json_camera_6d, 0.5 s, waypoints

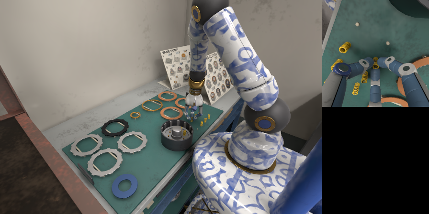R 169 55 871, 1 84 55, -78 -34 52, 9, tips 0 -12 148, 11 7 148, -11 6 148. Base. Camera 562, -1 -84 -54
{"arm": {"position": [0.169, 0.055, 0.871], "rotation": [-0.620, 0.434, -0.653, -0.784, -0.336, 0.522], "gripper": 0.009, "thumb": [0.000, -0.012, 0.148], "index": [0.011, 0.007, 0.148], "middle": [-0.011, 0.006, 0.148]}, "base": [0.000, 0.000, 0.000]}

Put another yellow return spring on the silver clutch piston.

{"arm": {"position": [0.167, 0.044, 0.864], "rotation": [-0.620, 0.434, -0.653, -0.784, -0.336, 0.522], "gripper": 0.000, "thumb": [0.000, -0.007, 0.145], "index": [0.004, 0.003, 0.143], "middle": [-0.004, 0.002, 0.143]}, "base": [0.000, 0.000, 0.000]}
